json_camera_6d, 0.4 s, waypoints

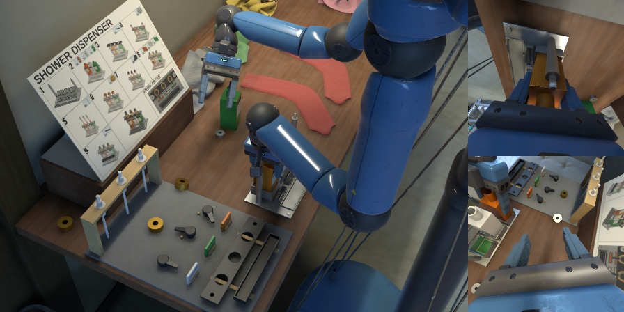R -49 -145 1445, -17 99 -2, -96 -17 -22, 66. L 87 29 1411, 10 51 86, -89 -33 30, 54. Base. Camera 1910, 1 -71 -71
{"right": {"position": [-0.049, -0.145, 1.445], "rotation": [0.218, 0.014, -0.976, -0.962, -0.167, -0.217], "gripper": 0.066}, "left": {"position": [0.087, 0.029, 1.411], "rotation": [-0.440, 0.796, -0.416, -0.892, -0.334, 0.305], "gripper": 0.054}, "base": [0.000, 0.000, 0.000]}

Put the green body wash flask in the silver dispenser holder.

{"right": {"position": [-0.049, -0.145, 1.445], "rotation": [0.218, 0.014, -0.976, -0.962, -0.167, -0.217], "gripper": 0.066}, "left": {"position": [0.087, 0.028, 1.410], "rotation": [-0.440, 0.792, -0.424, -0.892, -0.330, 0.309], "gripper": 0.064}, "base": [0.000, 0.000, 0.000]}
